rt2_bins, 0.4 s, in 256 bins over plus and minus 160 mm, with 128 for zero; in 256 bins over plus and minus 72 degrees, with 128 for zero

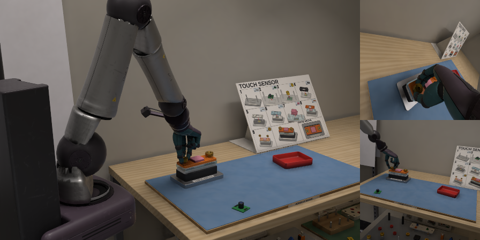R 479 49 99, 0 -1 -100, 94 34 0, 20, tips 15 30 124, 24 65 125, 6 65 125, -10 42 56, -22 42 51. Base. Camera -470 -787 571, 72 64 -26, 66 -75 -1

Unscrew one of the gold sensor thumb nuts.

0 129 127 129 128 127 174 243 128 128 128 128 128 128 128 128 128 128 128 128 128 128 128 128 128 128
